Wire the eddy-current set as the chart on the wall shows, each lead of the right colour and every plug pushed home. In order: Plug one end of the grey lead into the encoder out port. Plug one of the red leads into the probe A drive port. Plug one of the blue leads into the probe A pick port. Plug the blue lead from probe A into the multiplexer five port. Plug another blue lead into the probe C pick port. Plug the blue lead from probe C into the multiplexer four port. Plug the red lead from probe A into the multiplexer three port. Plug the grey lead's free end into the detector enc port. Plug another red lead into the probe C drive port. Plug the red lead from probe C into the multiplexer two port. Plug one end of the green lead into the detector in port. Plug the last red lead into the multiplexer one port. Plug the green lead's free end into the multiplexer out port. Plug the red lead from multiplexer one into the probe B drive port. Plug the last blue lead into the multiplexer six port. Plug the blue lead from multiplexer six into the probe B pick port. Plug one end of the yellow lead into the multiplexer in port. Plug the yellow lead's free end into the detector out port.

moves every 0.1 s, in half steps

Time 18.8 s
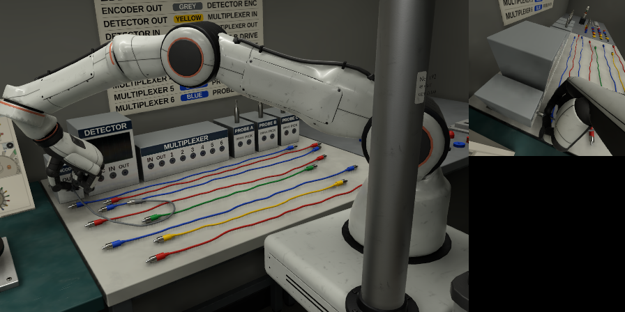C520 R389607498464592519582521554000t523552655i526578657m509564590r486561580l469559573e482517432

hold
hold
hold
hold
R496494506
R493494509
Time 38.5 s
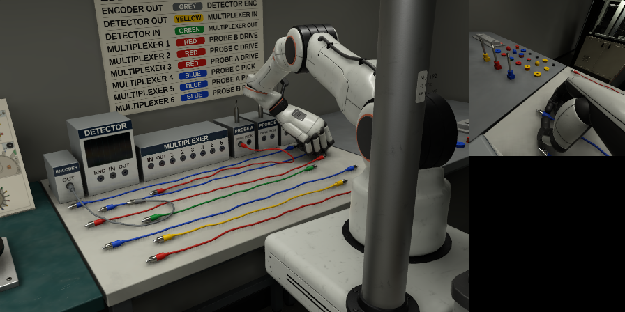C520 R559617583526591532578500438001t525548654i526580657m509561605r486557594l470556584e539523487

R501500497t499504500i500495500
Rt500501500i500499499m500500499r500500499
Rt500503498i500497497m500500496r500500496l500500497
Rt501505497i501495496m500499495l501500496
Rm500500495r500500496l501501496
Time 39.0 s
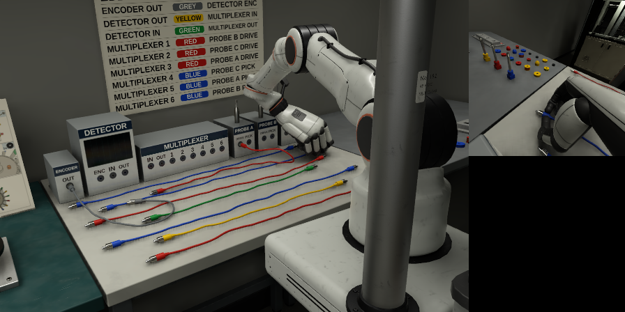C520 R559617583526591532578500438000t525549654i526578656m509561602r486557591l470556582e539523487

Rt500504499i501496499m500500495r500500496l501501496
R501494497t500502500i501497500m500500495r500500496
R498474496501494502500t500503500m500500496r500501496l500501497
R495452493502486504500t500504499i500496498m500500496r500501496l500501497
R484440487500476506500t500505498i500495497m500501496r500501496l500501497
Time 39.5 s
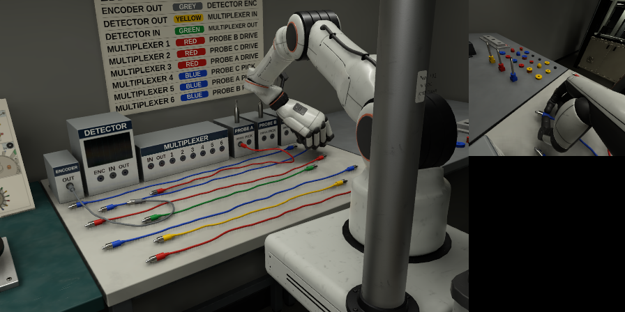C520 R559613583523591533581501442000t525549654i527578657m509561595r486558585l470558577e540516484

R472446479499470509500t501506498i501494497m500501496r499501496l500501497
R466454475499468509500t501507498i501493497m500501497l500501497
R461458473501466508500t501508497i501493496m500501497r499502498l500501498
R458464472501466508500t501508497i501492496m500502498r500502498
R458472470499466509500t502509496i502491495
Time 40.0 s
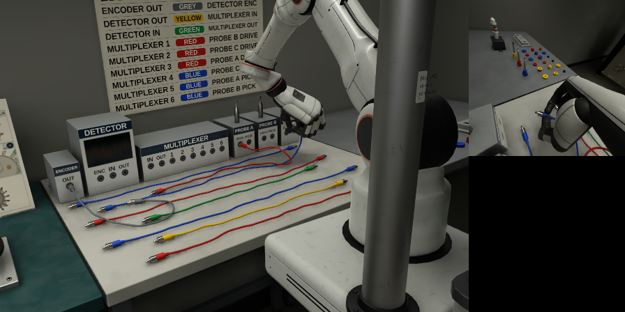C520 R548601577504592538595508470000t524550654i526577657m509563589r486560580l469559573e540492471

R455480469499466509500r500502499
R453486469499466509500t502510496
R452494468499466509500
R452498468499466509500
R452502468499466509500
